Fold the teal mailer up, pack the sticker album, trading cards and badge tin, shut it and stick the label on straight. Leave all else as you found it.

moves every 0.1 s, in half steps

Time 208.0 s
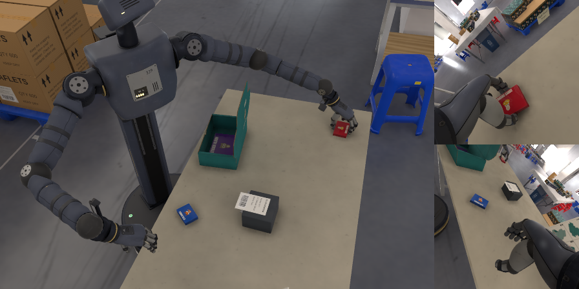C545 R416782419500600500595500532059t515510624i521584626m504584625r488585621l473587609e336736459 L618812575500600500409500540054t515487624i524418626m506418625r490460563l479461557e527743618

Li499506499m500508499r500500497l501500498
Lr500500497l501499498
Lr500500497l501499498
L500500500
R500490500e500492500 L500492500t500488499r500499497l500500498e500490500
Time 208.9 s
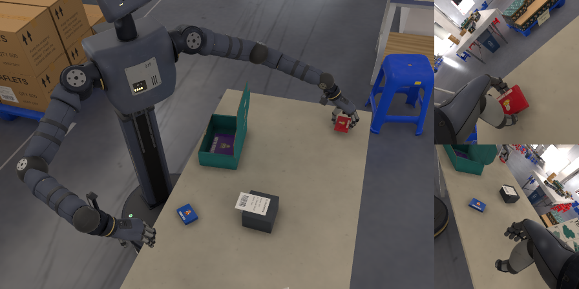C545 R416772419500600500595500532059t515510624i521584626m504584625r488585621l473587609e335729459 L618802575500600500409500540054t515488625i524419625m506419625r490459557l479460552e527735619

R500450500e500454498 L500448500e501452504
R500458500e500458498 L500456500e500458500
R500462500e500460500 L500460500r500498499l500499499e500460498
R500466500e500460500 L500466500e499462496
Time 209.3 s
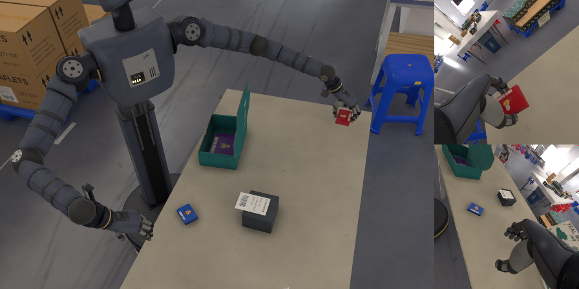C545 R416764419500600500595500532059t515510624i521584626m504584625r488585621l473587609e335719459 L618794575500600500409500540054t515488625i524419625m506419625r490458556l478458551e527725619

R500478500e502470500 L500478500e499472494
hold
hold
hold
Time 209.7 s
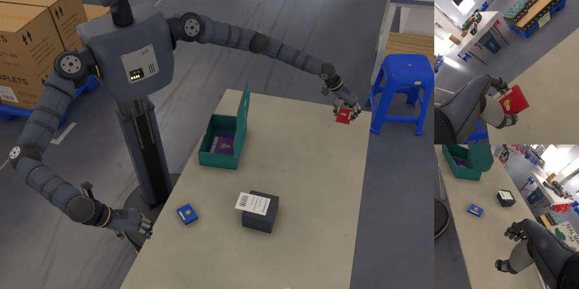C545 R416762419500600500595500532059t515510624i521584626m504584625r488585621l473587609e336716459 L618791575500600500409500540054t515488625i524419625m506419625r490457556l478458551e527722618

hold
hold
B500500503
B499500513
B498500528
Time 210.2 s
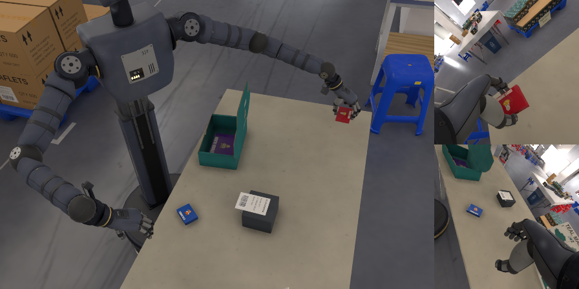C545 R418761419500600500594500533059t515510624i521584626m504584625r488585621l473587609e337716458 L618791577500600500408500539054t515488625i524419625m506419625r490457556l478458551e526722620

L501500504 B496500544
R503498505 L501500506 B495500555
R503498505 L500500508 B495500564
R502498502 B494500570
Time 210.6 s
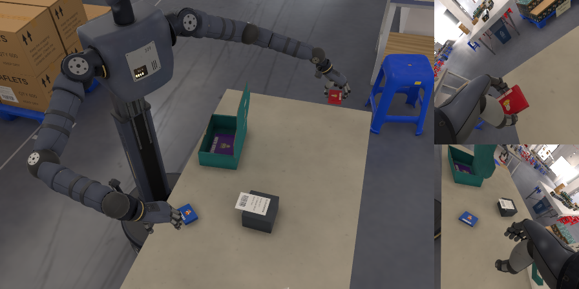C545 R442761425500600500588500547059t515510624i521584626m504584625r488585621l473587609e355716451 L614791613500600500403500524054t515488625i524419625m506419625r490457556l478458551e517722641

B494500573
R500500500 L498498500 B494500572
B494500569
B495500563
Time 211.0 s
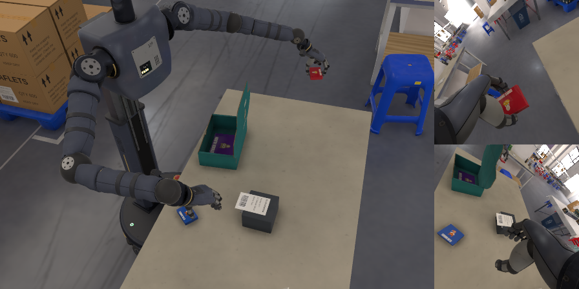C545 R472761440500600500576500565059t515510624i521584626m504584625r488585621l473587609e382716447 L599791661500600500400500503054t515488625i524419625m506419625r490457556l478458551e498722666

B496500554
R498500498 L500498498 B496500541
L501498496 B497500527
R497500495 L501496494 B499500512
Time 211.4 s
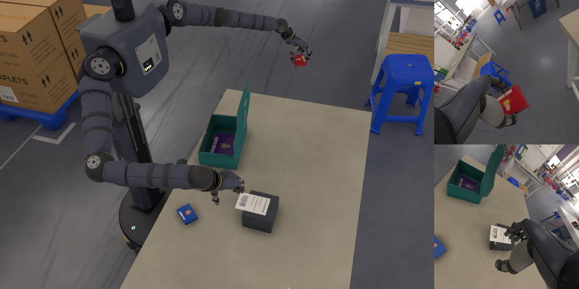C545 R488761452500600500567500575059t515510624i521584626m504584625r488585621l473587609e398716446 L586791687500600500401500490054t515488625i524419625m506419625r490457556l478458551e485722680

R495500495 L502498492 B493500509
B479500519
R497498503 L495498503 B464499537
L487494513 B453498551
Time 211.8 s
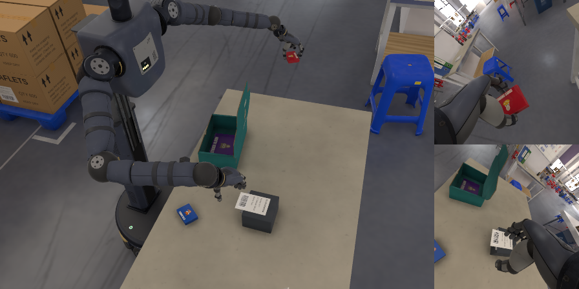C545 R489763459499600501562500578059t515510624i521584626m504584625r488585621l473587609e398716450 L574792699499600501401499484054t515488625i524419625m506419625r490457556l478458551e472722688

R489488514 B447497556
B448497553
B457498544
B471499529
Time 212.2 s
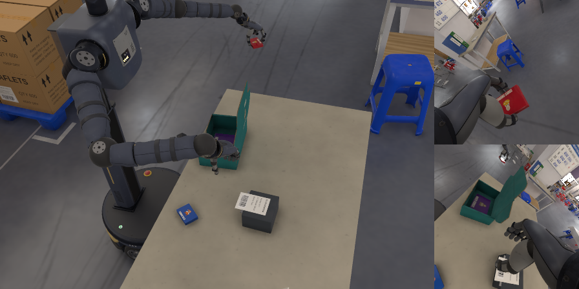C545 R485760486501600499549500587059t515510624i521584626m504584625r488585621l473587609e399716460 L529791737501600499405501469054t515488625i524419625m506419625r490457556l478458551e434722707

R509510490 L512500491 B487499512
R508508494 L512502492
hold
hold
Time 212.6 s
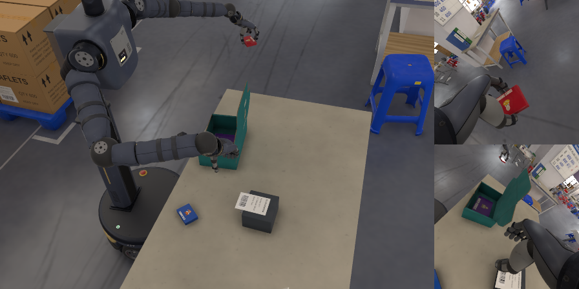C545 R485762487500600500547500588059t515510624i521584626m504584625r488585621l473587609e398716462 L525791739500600500406500467054t515488625i524419625m506419625r490457556l478458551e428722709

hold
hold
hold
hold
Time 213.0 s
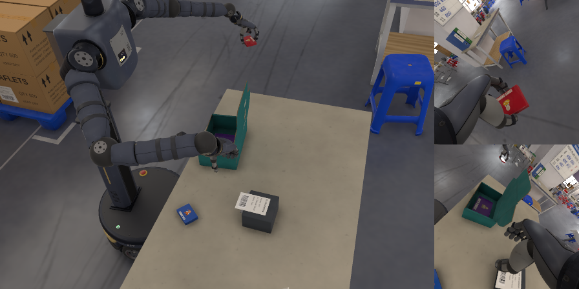C545 R485761488500600500547500588059t515510624i521584626m504584625r488585621l473587609e398716462 L525791739500600500406500467054t515488625i524419625m506419625r490457556l478458551e429722709

hold
hold
L493472476500504500500 B500500500
L487450448500508500500
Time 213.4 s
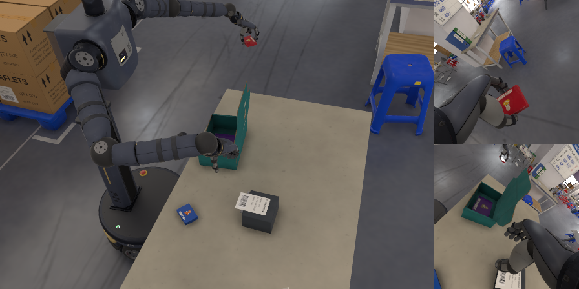C545 R485761488500600500547500588059t515510624i521584626m504584625r488585621l473587609e398716462 L525789737500600500405500468054t515488625i524419625m506419625r490457556l478458551e427721710

L483458422500510500500
L479482405500510500500
L479496397500510500500
L479498397498510500500
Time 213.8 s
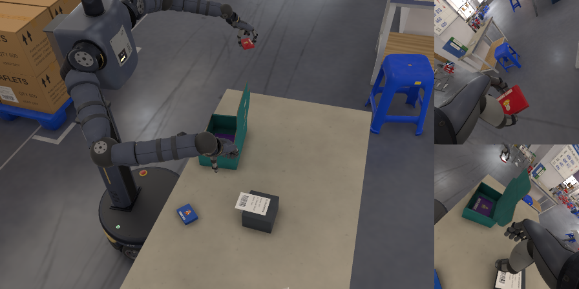C545 R485761488500600500547500588059t515510624i521584626m504584625r488585621l473587609e398716462 L520784718500600501403501475054t515488625i524419625m506419625r490457556l478458551e419715716

L478498399498508502500
L478498399500508502500
L479500397500510500500
L479500397498510500500
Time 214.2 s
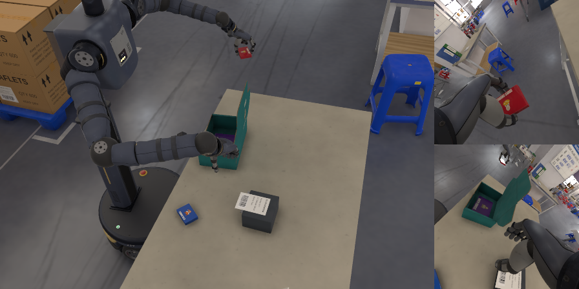C545 R485761488500600500547500588059t515510624i521584626m504584625r488585621l473587609e398716462 L516783696500600501402500481054t515488625i524419625m506419625r490457556l478458551e417716716

L478500399498510500500
L480500399500510500500
L478500399500510502500
L479500397500510502500
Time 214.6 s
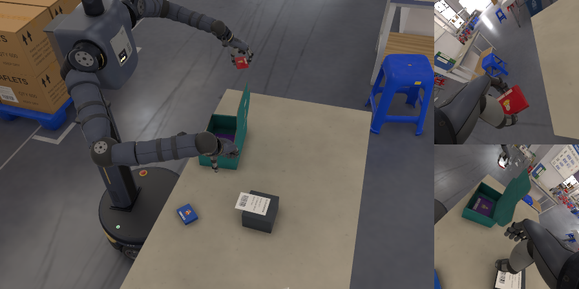C545 R485761488500600500547500588059t515510624i521584626m504584625r488585621l473587609e398716462 L511784674500600500401500488054t515488625i524419625m506419625r490457556l478458551e417724712

L479500397500510500500
L478500399498510500500
L478500399498510500500
L478500399500510500500e522542458
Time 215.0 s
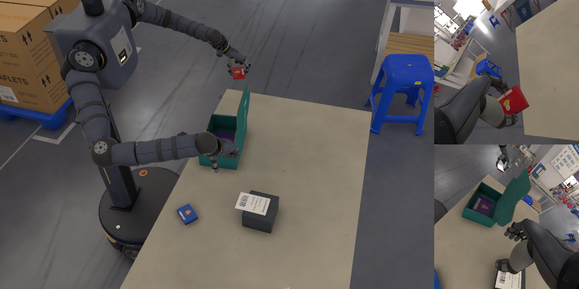C545 R485761488500600500547500588059t515510624i521584626m504584625r488585621l473587609e398716462 L506784652500600500400500496054t515488625i524419625m506419625r490457556l478458551e420734704

L478498399500510500500e525542452
L480498399500508502500e525544446
L479500397500508502500e524544440
L479500397500510500500e525540438
